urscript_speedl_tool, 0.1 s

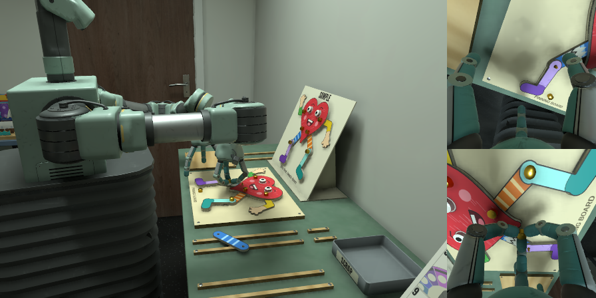R 17 447 968, 0 100 0, -95 0 32, 10, tips 0 -13 131, 12 6 132, -11 7 132. L -68 432 1077, 5 100 -2, 92 -5 -38, 142, tips 0 81 147, 70 -40 147, -70 -40 147. Base. Camera 477, 0 32 95, 100 0 0

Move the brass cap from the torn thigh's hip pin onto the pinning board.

speedl(in_tool([0.061, 0.067, 0.065, 0.01, -0.01, -0.09]), a=5) # right
rq_move(255) # right
set_thumb([0.000, 0.000, 0.000]) # right
set_index([0.000, 0.000, 0.000]) # right
set_middle([0.000, 0.000, 0.000]) # right
speedl(in_tool([-0.001, 0.000, -0.006, 0.00, 0.00, 0.00]), a=5) # left
rq_move(0) # left
set_thumb([0.000, 0.000, 0.000]) # left
set_index([0.000, 0.000, 0.000]) # left
set_middle([0.000, 0.000, 0.000]) # left
set_base([0.000, 0.000, 0.00])
